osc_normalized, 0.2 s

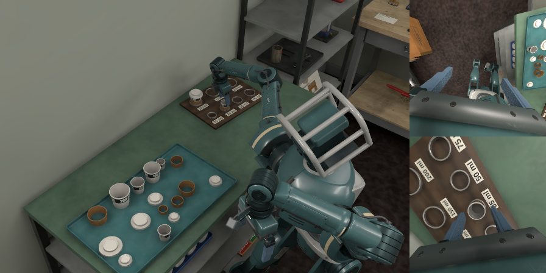R -63 -772 74, -22 0 -98, 2 100 0, 57. L 377 176 428, 0 0 -100, 0 -100 0, 110. Base. Camera 820 736 1422, -34 -66 -67, -90 44 2

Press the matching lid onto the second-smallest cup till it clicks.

[0.178, 0.155, 0.110, -0.003, 0.001, -0.007, 0.20, 0.000, 0.000, 0.000, 0.000, 0.000, 0.000, -1.00, 0.000, 0.000, 0.000]
